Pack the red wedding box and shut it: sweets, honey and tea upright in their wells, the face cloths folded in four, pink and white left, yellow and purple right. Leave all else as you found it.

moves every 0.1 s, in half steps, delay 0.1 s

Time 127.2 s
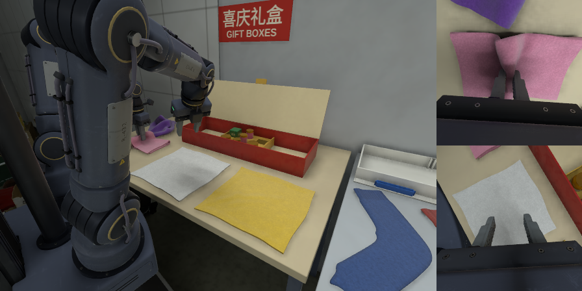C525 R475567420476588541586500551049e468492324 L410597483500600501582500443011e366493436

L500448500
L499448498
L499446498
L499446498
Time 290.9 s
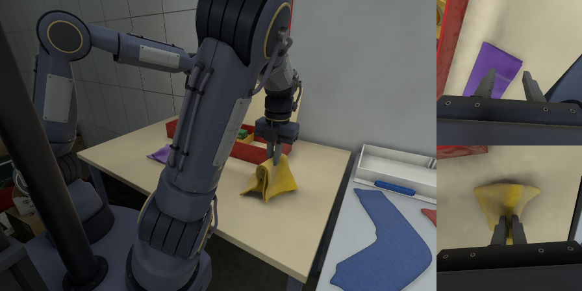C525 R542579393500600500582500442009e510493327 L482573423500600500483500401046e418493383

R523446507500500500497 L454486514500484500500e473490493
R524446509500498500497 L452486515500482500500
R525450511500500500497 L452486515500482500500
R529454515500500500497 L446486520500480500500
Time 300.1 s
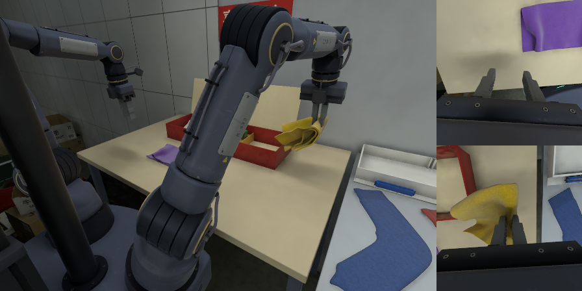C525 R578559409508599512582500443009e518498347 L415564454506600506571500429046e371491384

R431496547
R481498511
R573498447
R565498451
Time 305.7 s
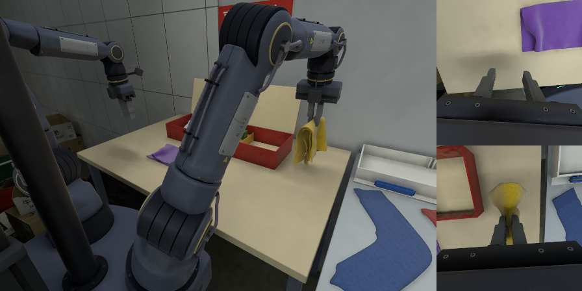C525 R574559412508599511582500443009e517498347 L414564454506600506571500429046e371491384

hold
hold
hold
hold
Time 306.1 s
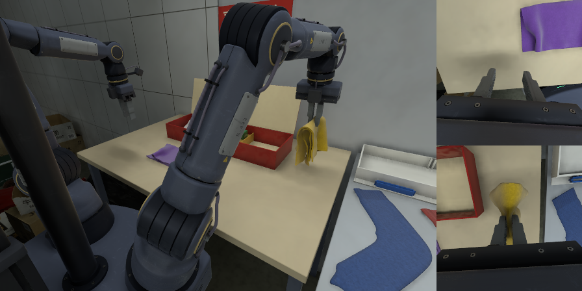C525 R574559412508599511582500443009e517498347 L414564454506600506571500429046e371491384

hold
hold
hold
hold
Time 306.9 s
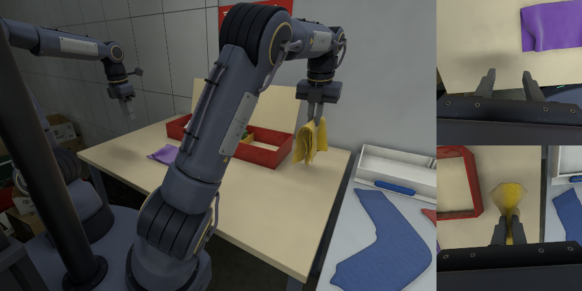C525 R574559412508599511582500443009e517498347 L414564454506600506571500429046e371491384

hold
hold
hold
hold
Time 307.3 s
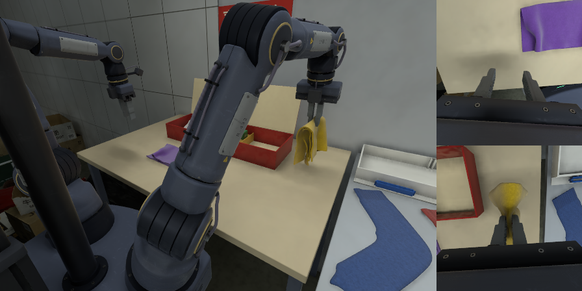C525 R574559412508599511582500443009e517498347 L414564454506600506571500429046e371491384

hold
hold
hold
hold
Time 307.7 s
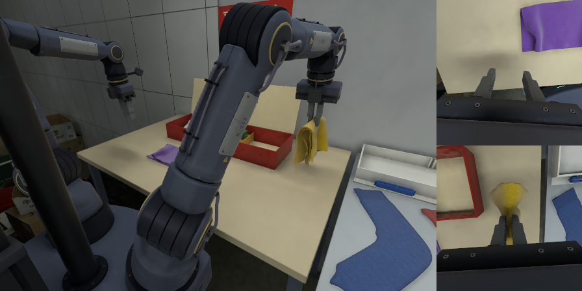C525 R574559412508599511582500443009e517498347 L414564454506600506571500429046e371491384

hold
hold
hold
hold
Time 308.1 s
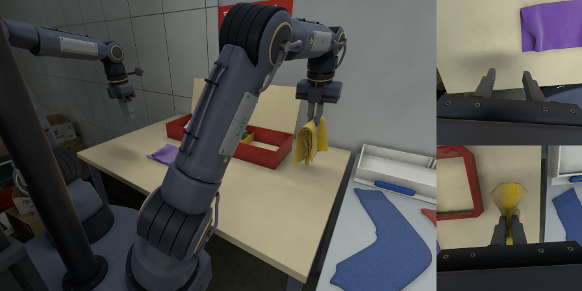C525 R574559412508599511582500443009e517498347 L414564454506600506571500429046e371491384

hold
R501500506498500501500
R503502516
R507504530495498502500
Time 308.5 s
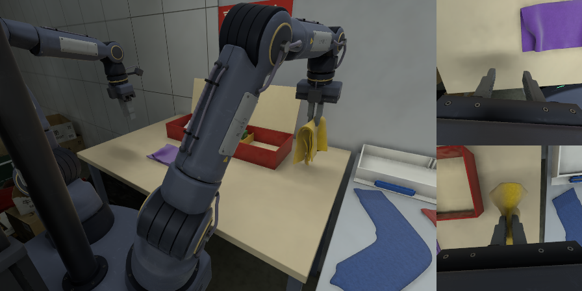C525 R575559413508599511582500443009e518499349 L414564454506600506571500429046e371491384

R512508541493498503500
R513510549494500505500
R512510550494500505500
R505514546494500505500
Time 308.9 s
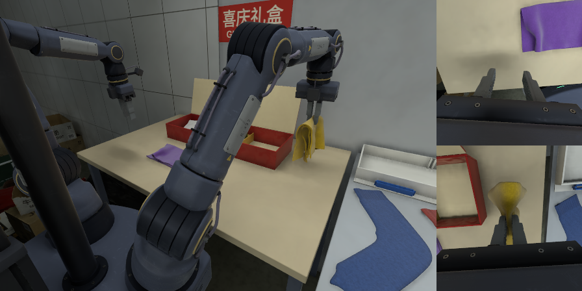C525 R577561423504600506583500444009e523507363 L414564454506600506571500429046e371491384

R498518540495500504500
R486522533495500504500
R477524526495500502500
R471524522
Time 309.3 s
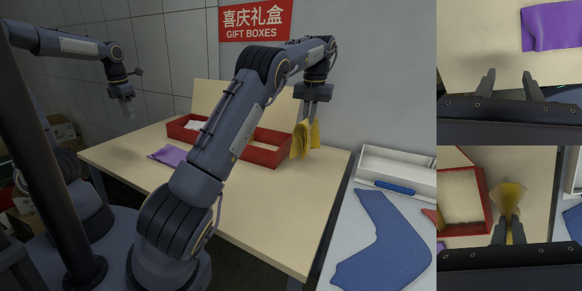C525 R576566431501600501583500444009e524514371 L415564454506600506571500429046e371491384

R470524520498500501500
R465524520
R466522522
R466520522
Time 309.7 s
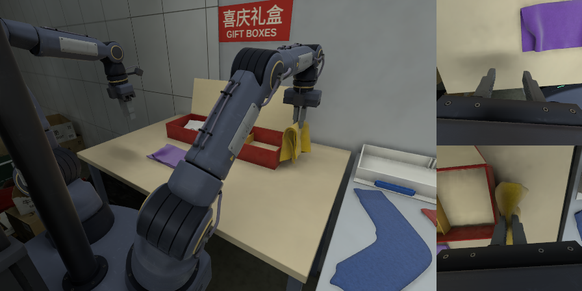C525 R570571435500600500583499444009e522514373 L414564454506600506571500429046e371491384

R467520519
R465520520
R468520521
R468520521
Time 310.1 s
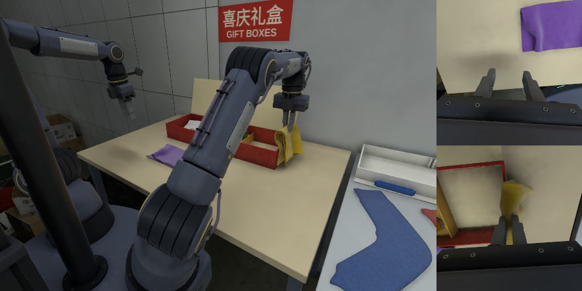C525 R562576441501600500583499444009e519513376 L414564454506600506571500429046e371491384

R470520520
R469518519
R469518519
R473518517
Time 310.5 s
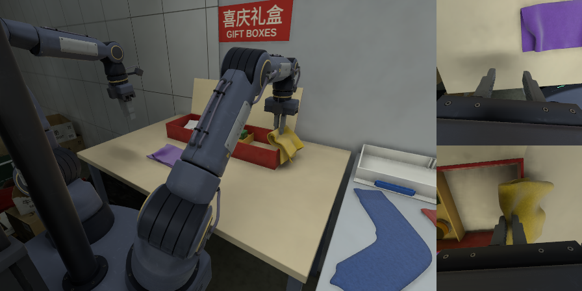C525 R556581445501600500583499444009e516514378 L414564454506600506571500429046e371491384

R474516516
R481510511
R487506506
R495504502
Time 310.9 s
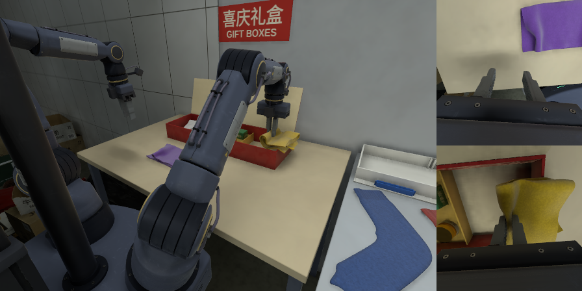C525 R551584449501600500583499444009e515514380 L414564454506600506571500429046e371491384

hold
R499498498
hold
hold
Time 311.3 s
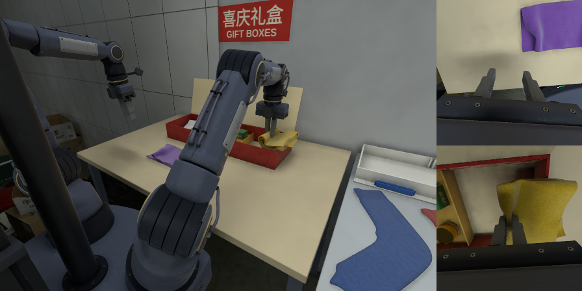C525 R550585449500600500583499444009e515515380 L414564454506600506571500429046e371491384

hold
hold
R501498497
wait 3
R496502502
R494506505
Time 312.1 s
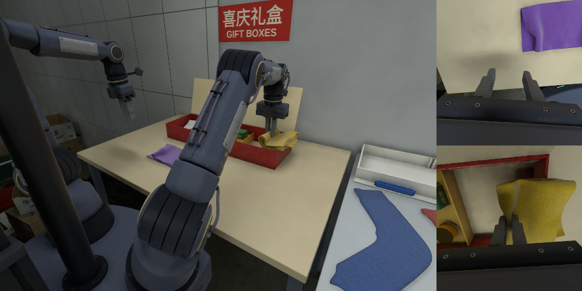C525 R550585449500600500583499444009e515515380 L414564454506600506571500429046e371491384

R488510512
R483514516
R480516518
R480518520501500502500
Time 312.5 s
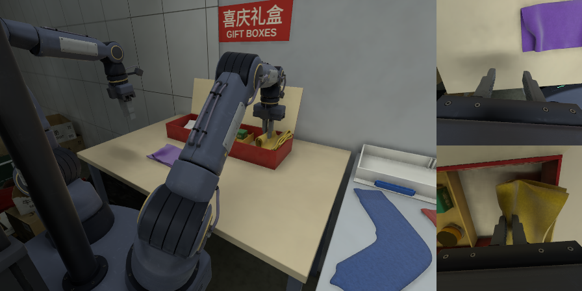C525 R548587452500600500583499444009e514516382 L414564454506600506571500429046e371491384

R479518521
R479520521
R480518518e485514520
R481518515
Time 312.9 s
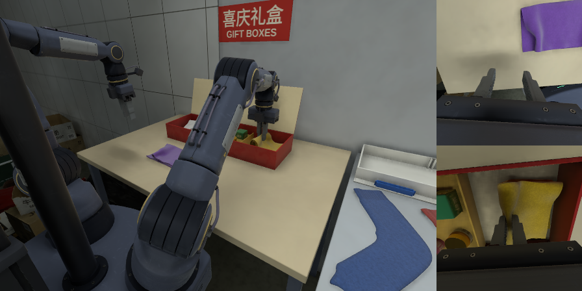C525 R543592457500600500583500444009e512520387 L414564454506600506571500429046e371491384

R482518513
R482520513
R484518509
R484516507
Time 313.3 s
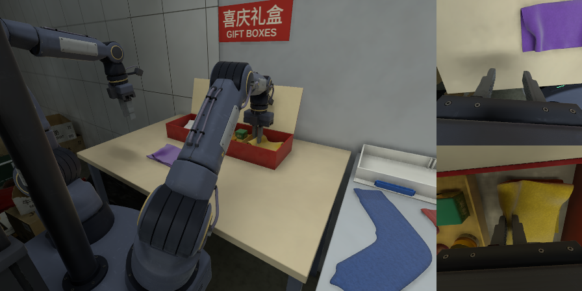C525 R539597460500600500583500444009e510522389 L414564454506600506571500429046e371491384

R489512505
R493508503
hold
R497500499
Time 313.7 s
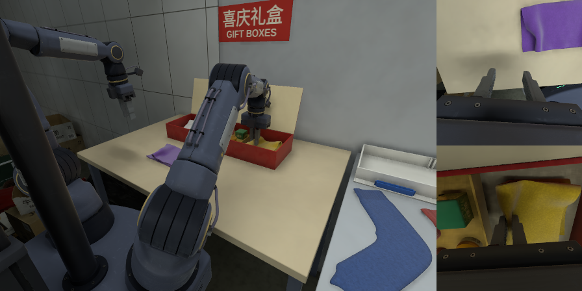C525 R537599461500600500583500444009e509522390 L414564454506600506571500429046e371491384

hold
hold
R499498498500500500525
hold
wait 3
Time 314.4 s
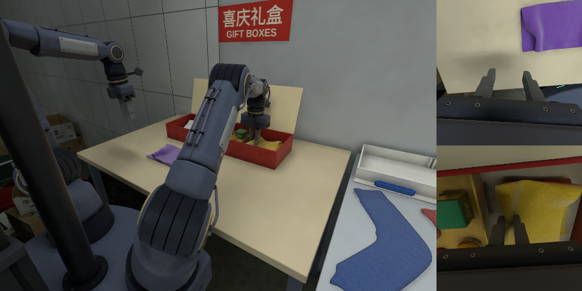C525 R537599461500600500583500444028e509523390 L414564454506600506571500429046e371491384

hold
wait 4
R501492497
R501482497
R499470498
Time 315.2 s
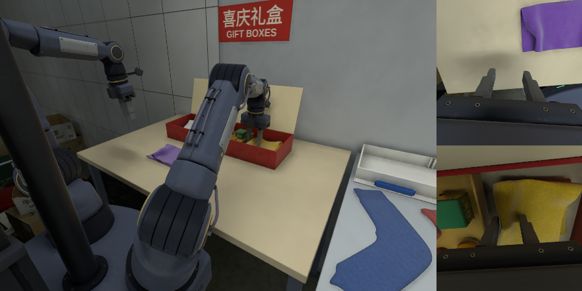C525 R537598461500600500583500444034e509522390 L414564454506600506571500429046e371491384

R499460498
R499452498
R499448498
R498444495
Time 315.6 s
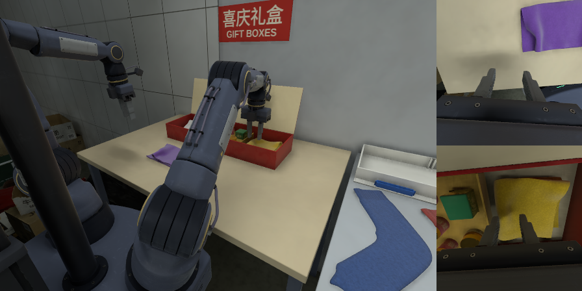C525 R537589461500600500583500444034e509520389 L414564454506600506571500429046e371491384

R494438492500500500505
R492436486
R491438484500500500506
R494450487
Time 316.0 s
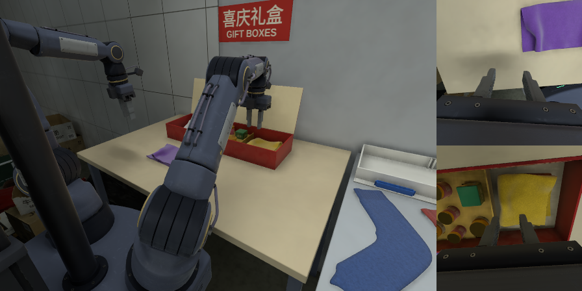C525 R536578460500600500583500444034e508518387 L414564454506600506571500429046e371491384

R494468492
R498484495
hold
hold
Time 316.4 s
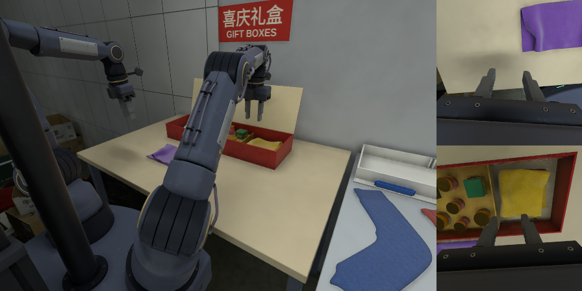C525 R535570458500600500583500444040e507516385 L414564454506600506571500429046e371491384

hold
hold
R499498498
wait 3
R486500493500500500503
R468500488500500500509
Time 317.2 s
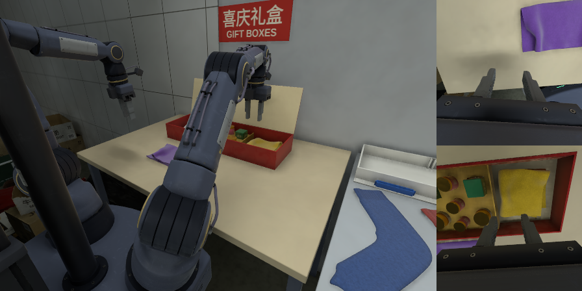C525 R534570458500600500583500444040e506515385 L414564454506600506571500429046e371491384

R445498481
R426500477500500500516
R411502474
R406502472500500500507
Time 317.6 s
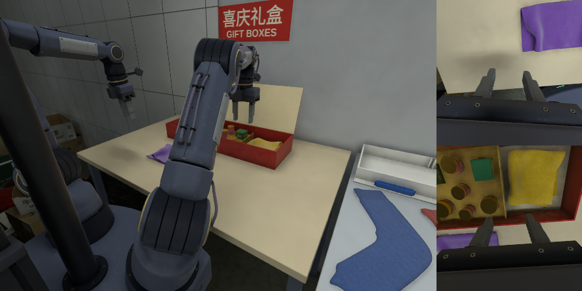C525 R519571453500600500583500444056e500507378 L414564454506600506571500429046e371491384

R405502470
R408504471500500500503
R412510476
R419518482
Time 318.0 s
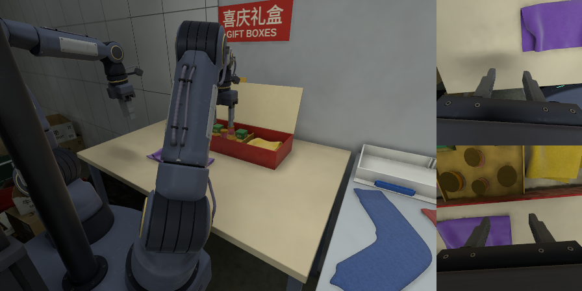C525 R502572448500600500583500444066e494501372 L414564454506600506571500429046e371491384

R422528487
R428530491
R430532492
R430534492
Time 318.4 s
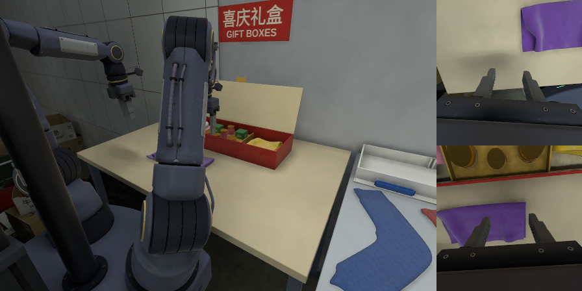C525 R483579446500600500583500444066e487499370 L414564454506600506571500429046e371491384

R430534492500502500500
R432534491
R436532494
R440528494
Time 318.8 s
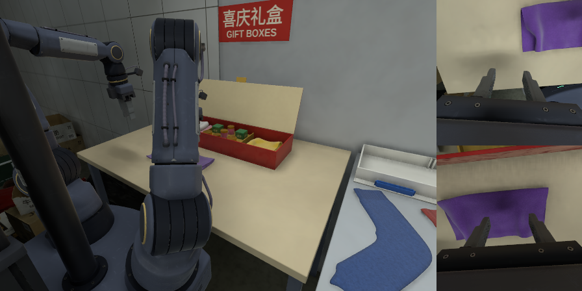C525 R469587444500600500582499443066e480500372 L414564454506600506571500429046e371491384

R455522494
R473514495
R488506497
hold
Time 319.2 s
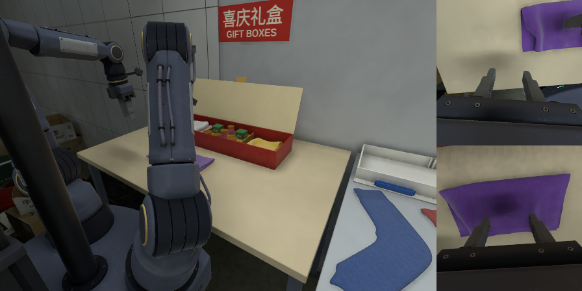C525 R462590444500600500582499443066e477501373 L414564454506600506571500429046e371491384

hold
R501498497
hold
R501504497
R501514497
R500526496
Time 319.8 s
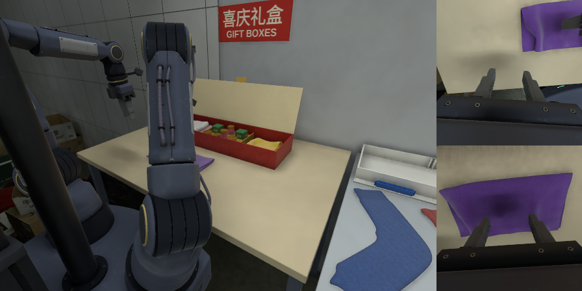C525 R462592444500600500582500443066e477501374 L414564454506600506571500429046e371491384

R500534496
R500540496
R500538496
R500530496
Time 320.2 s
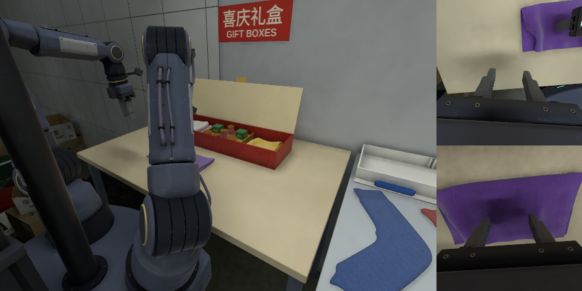C525 R461600443500600499582499443066e476503376 L414564454506600506571500429046e371491384

R500518496
R501508497
hold
hold
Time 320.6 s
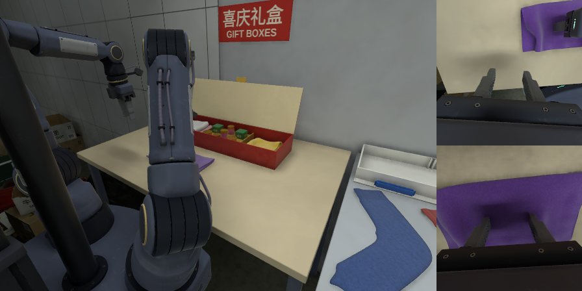C525 R462603443500600500582500443066e476504377 L414564454506600506571500429046e371491384

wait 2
R501502497
R501506497
R501506497
R501506497500500500492
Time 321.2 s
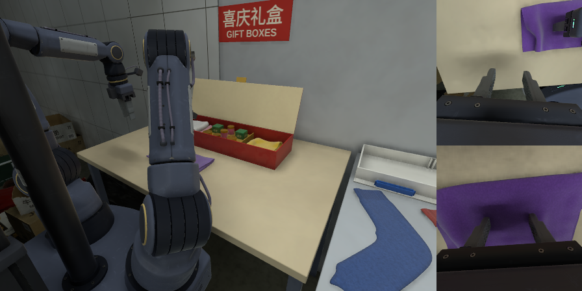C525 R462604443500600500582500443066e476504377 L414564454506600506571500429046e371491384

R501506497
R501506497
hold
hold
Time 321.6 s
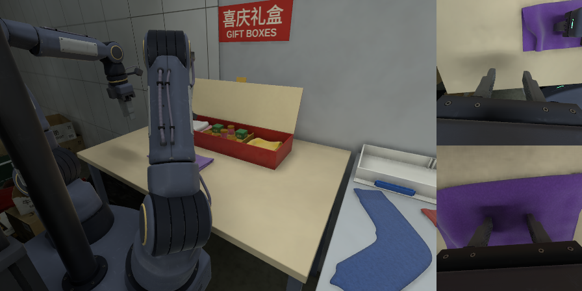C525 R462604443500600500582500443058e476504378 L414564454506600506571500429046e371491384

hold
R501506497500500500492
hold
R501504497500500500497
hold
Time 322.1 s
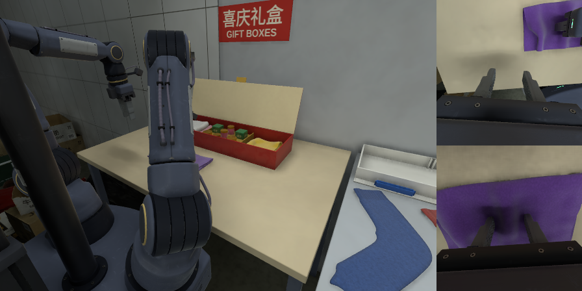C525 R462604443500600500582500443049e476504378 L414564454506600506571500429046e371491384

R501506497500500500492
hold
R501504497
hold
R501506497500500500492
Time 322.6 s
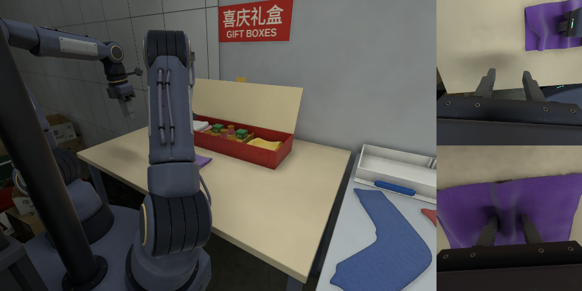C525 R462604443500600500582500443041e476504378 L414564454506600506571500429046e371491384

hold
R500504496
hold
R501506497500500500492
hold
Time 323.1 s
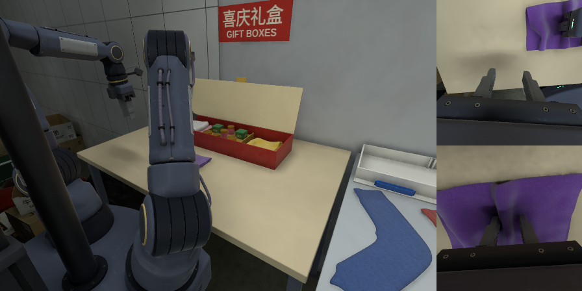C525 R462604443500600500582500443028e476504378 L414564454506600506571500429046e371491384

hold
R501504497
R501504497500500500492
hold
R501506497500500500497
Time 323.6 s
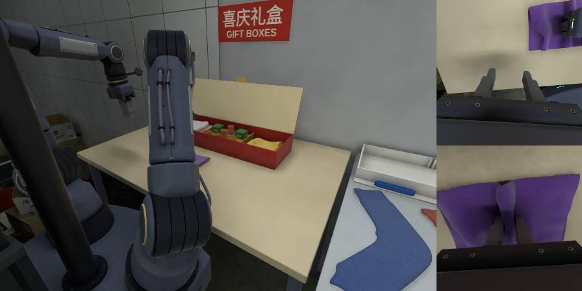C525 R462604443500600500582500443020e476504378 L414564454506600506571500429046e371491384

hold
R501504497500500500492
hold
R500506496500500500495
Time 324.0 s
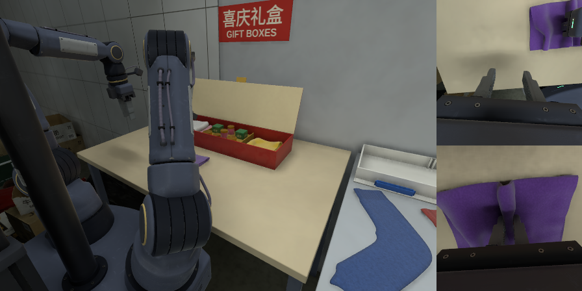C525 R462604443500600500582500443012e476504378 L414564454506600506571500429046e371491384

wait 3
R500504496500500500495
hold
R501506497
hold
hold
R501498497
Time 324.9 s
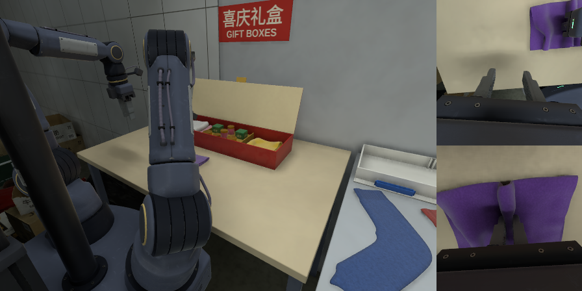C525 R462604443500600501582501443011e476504377 L414564454506600506571500429046e371491384

R503488497
R503472497
R503456497
R505446496
